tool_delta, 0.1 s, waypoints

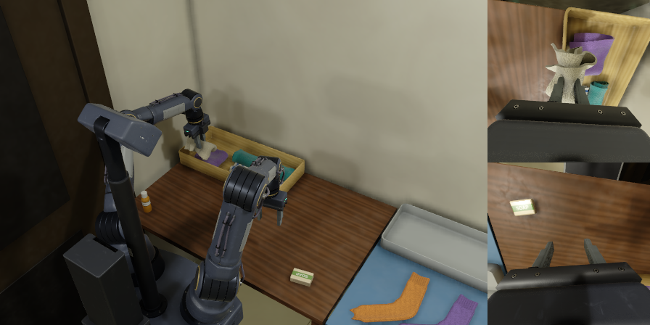R 25 1205 1198, 0 100 1, -92 0 40, 60. L -237 1219 1656, 6 99 8, 57 -10 81, 19. Base. Camera 1376, -3 63 78, 100 5 0

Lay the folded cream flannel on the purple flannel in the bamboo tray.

R500499500500500501500 L519533506501500500497 B500500500
